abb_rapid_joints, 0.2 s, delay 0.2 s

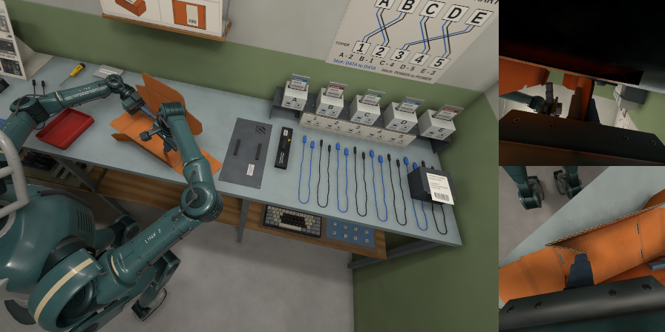R joints 106 19 -97 83 -61 81 -117, 463 -4 61, -14 25 -96, 5 97 25, 0. L joints 72 49 -74 71 -31 68 -84, 555 169 35, 5 -95 -31, 100 5 0, 3. Torso joints 248. Base. Camera 210 -493 779, 46 25 -86, 59 -81 8
T_ROB_R: MoveAbsJ [106.1,19.4,-97.1,82.8,-60.7,81.1,-116.8], vmax, fine, tool0;
T_ROB_R: g_MoveTo 0.0;
T_ROB_L: MoveAbsJ [71.9,49.4,-73.7,71.0,-30.6,67.7,-84.1], vmax, fine, tool0;
T_ROB_L: g_MoveTo 2.5;
Set_torso [247.5];
Set_base [0.0,0.0,0.0];

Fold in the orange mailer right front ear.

T_ROB_R: MoveAbsJ [116.4,24.1,-100.6,96.4,-75.6,76.8,-110.4], vmax, fine, tool0;
T_ROB_R: g_MoveTo 0.1;
T_ROB_L: MoveAbsJ [71.5,49.1,-74.4,70.6,-31.6,67.3,-84.5], vmax, fine, tool0;
T_ROB_L: g_MoveTo 0.5;
Set_torso [246.7];
Set_base [-0.1,-0.2,0.0];
